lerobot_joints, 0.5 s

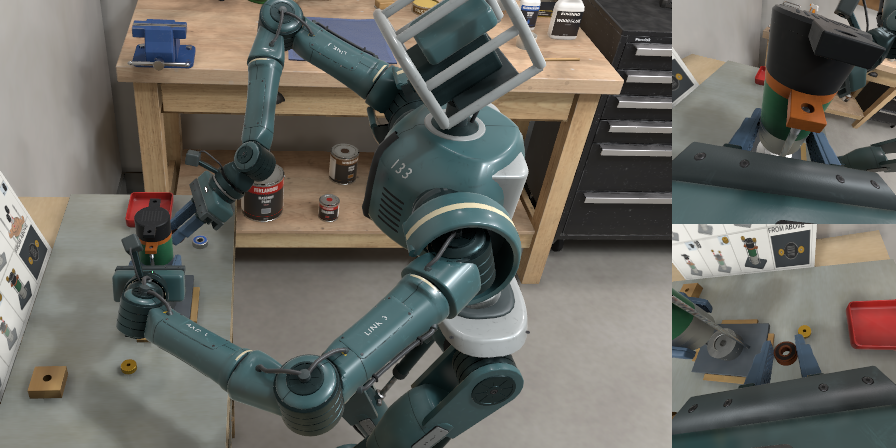R joints 115 27 -129 121 -142 55 106, 512 -72 90, 73 18 -66, 24 -97 0, 31. L joints 72 41 -79 82 -36 52 -78, 529 48 117, 0 -94 -34, -100 0 0, 58. Torso joints 367. Base. Camera 356 1043 988, -11 -78 -61, -99 8 7
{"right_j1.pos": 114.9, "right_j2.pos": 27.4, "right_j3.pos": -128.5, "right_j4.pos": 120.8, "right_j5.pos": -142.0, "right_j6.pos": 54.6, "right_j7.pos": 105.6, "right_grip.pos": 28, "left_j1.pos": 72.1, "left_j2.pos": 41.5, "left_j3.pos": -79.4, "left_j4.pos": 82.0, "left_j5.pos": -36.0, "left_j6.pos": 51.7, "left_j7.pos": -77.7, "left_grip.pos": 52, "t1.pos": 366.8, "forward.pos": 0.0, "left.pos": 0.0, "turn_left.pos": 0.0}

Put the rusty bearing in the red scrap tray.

{"right_j1.pos": 102.1, "right_j2.pos": 53.2, "right_j3.pos": -120.9, "right_j4.pos": 116.2, "right_j5.pos": -152.2, "right_j6.pos": 33.9, "right_j7.pos": 79.4, "right_grip.pos": 21, "left_j1.pos": 72.0, "left_j2.pos": 41.6, "left_j3.pos": -79.3, "left_j4.pos": 82.1, "left_j5.pos": -35.9, "left_j6.pos": 51.6, "left_j7.pos": -77.8, "left_grip.pos": 42, "t1.pos": 368.9, "forward.pos": -0.2, "left.pos": 0.1, "turn_left.pos": 0.0}
